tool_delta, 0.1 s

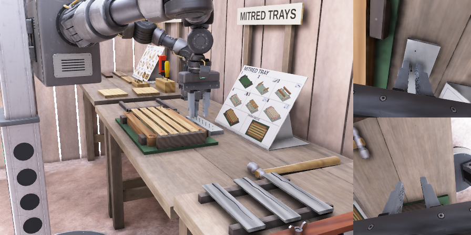R 65 247 975, 0 100 0, -94 0 -33, 32. L 79 396 1533, 0 100 0, 93 0 37, 13. Base. Camera 434, 0 26 97, 100 0 0

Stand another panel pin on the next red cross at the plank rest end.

R500500500 L500500501500500500500 B500500500
